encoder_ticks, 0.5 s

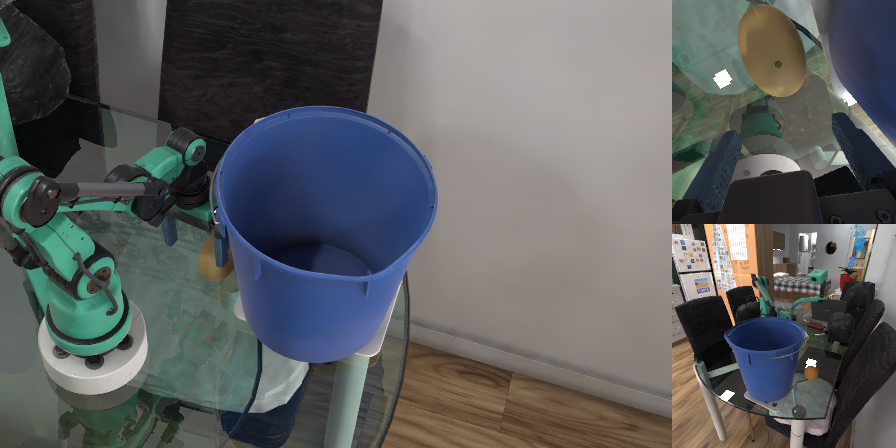R joints -23 -16 131 -9 95 -9, 174 44 88, -2 -18 -98, 53 -84 14, 76. Camera -155 -771 1275, 35 51 -79, 88 -48 8
1787,1860,3541,1946,3132,1940,76

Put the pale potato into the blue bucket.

1729,2223,3739,1891,3205,1826,72
